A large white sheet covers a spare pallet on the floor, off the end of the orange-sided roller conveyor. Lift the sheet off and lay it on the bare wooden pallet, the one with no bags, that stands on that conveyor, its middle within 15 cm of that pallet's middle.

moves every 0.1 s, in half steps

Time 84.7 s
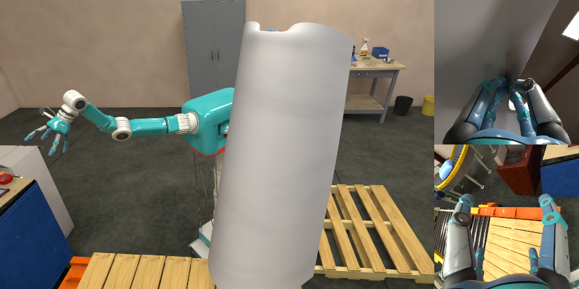C533 R323640480442570458552572547126t500427623i572500623m500572623r428500623e374658545 L543549506468429437585450513001t500509623i509500625m500495620r492500624e575628598

L498494502e499482514
Le499478516
Le499480512
Le497486512
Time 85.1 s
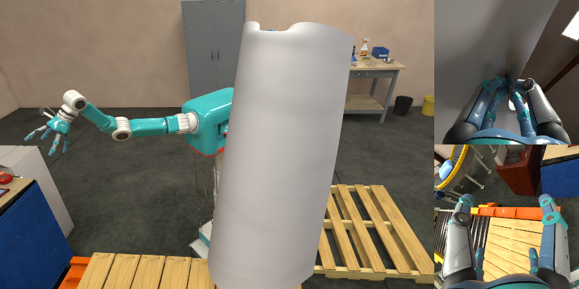C533 R323640480442570458552572547126t500427623i572500623m500572623r428500623e374658545 L543549506468429437585450513001t500509623i509500625m500495620r492500624e575624601

Le495482514
Le493480514
Le491480513
Le487482513
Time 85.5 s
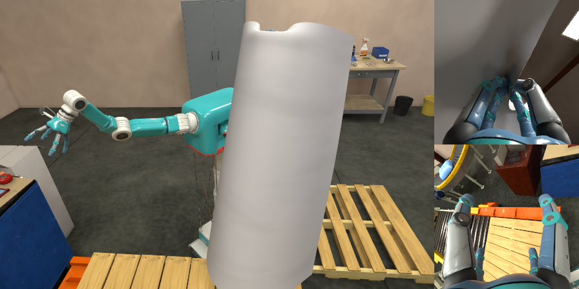C533 R323640480442570458552572547126t500427623i572500623m500572623r428500623e374658545 L543549506468429437585449513001t500509623i509500625m500495620r492500624e574620603

L500494502498498502500
L500494498500494502500
L500494494500488500500
L498494494498484500500
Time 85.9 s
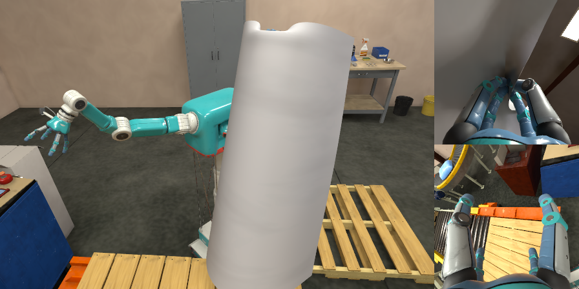C533 R323640480442570458552572547126t500427623i572500623m500572623r428500623e374658545 L543549505472429435585450518001t500509623i509500625m500495620r492500624e572618604

L498494494498482500500
L497494492500482502500
L498492494500484502500
L498494494500486500500
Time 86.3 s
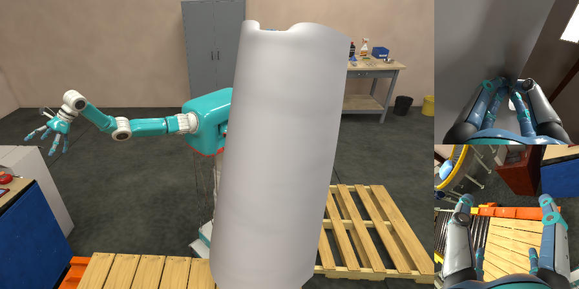C533 R323640480442570458552572547126t500427623i572500623m500572623r428500623e374658545 L543549503481429432582450529001t500509623i508500625m500495620r492500624e569619603

L498494496498488500500
L498494498498490500500e484494503
hold
hold
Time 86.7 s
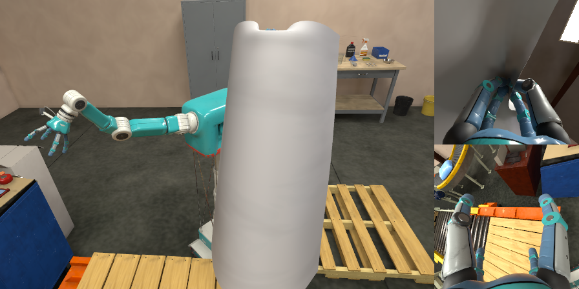C533 R323640480442570458552572547126t500427623i572500623m500572623r428500623e374658545 L543548502485429431580450533001t500509623i508500625m500495620r492500624e566617603

hold
hold
hold
hold
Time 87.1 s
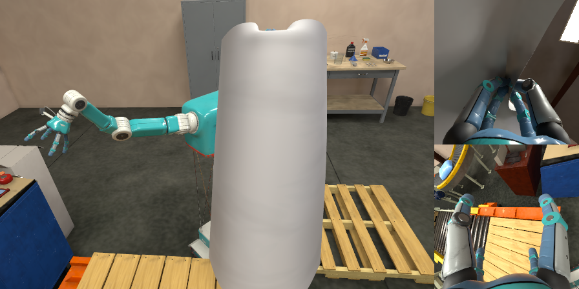C533 R323640480442570458552572547126t500427623i572500623m500572623r428500623e374658545 L543548502485429431580450533001t500509623i508500625m500495620r492500624e566617603

hold
L498494504
L498494504
hold
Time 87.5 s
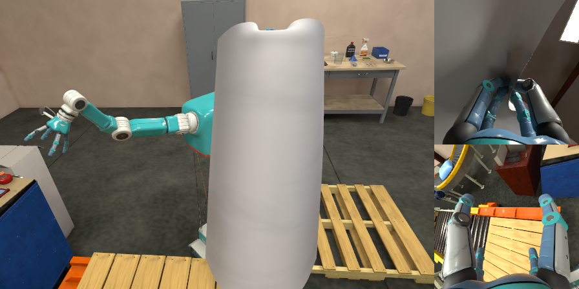C533 R323640480442570458552572547126t500427623i572500623m500572623r428500623e374658545 L543548502485429431580450533001t500509623i508500625m500495620r492500624e566617603

L498496504
hold
hold
hold
